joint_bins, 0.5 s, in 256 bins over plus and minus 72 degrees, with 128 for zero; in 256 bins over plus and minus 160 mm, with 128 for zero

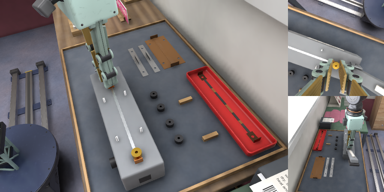R joints 32 39 121 1 20 135, 582 -341 886, 1 0 -100, -22 98 0, 17. Torso joints 150. Camera 562 -781 1245, 16 67 -72, 94 -33 -11

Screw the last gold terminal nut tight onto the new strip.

128 128 128 127 129 166 40 128
